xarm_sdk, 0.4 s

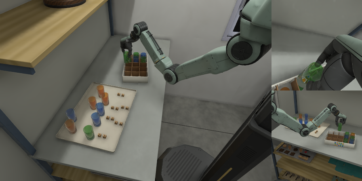R 784 -47 172, 2 0 -100, 99 -12 2, 27, tips 19 23 148, 20 85 150, 8 54 76, -14 51 67. Base. Camera -2 673 817, 50 -52 -69, -72 -70 1
arm.set_servo_cartesian([783.9, -46.7, 172.0, 178.8, 0.0, 82.9])
arm.set_gripper_position(197)
arm.move_thumb(19.4, 23.5, 148.3)
arm.move_index(19.9, 84.7, 150.1)
arm.move_middle(8.1, 54.0, 76.1)
arm.move_ring(-14.3, 51.4, 67.3)
base.move(0.0, 0.0, 0.0)

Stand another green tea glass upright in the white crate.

arm.set_servo_cartesian([793.4, -71.7, 170.2, 178.4, 0.1, 82.9])
arm.set_gripper_position(83)
arm.move_thumb(20.3, 35.9, 145.9)
arm.move_index(21.7, 71.5, 147.6)
arm.move_middle(8.1, 53.5, 76.6)
arm.move_ring(-14.3, 51.4, 67.2)
base.move(-0.1, 0.0, 0.0)
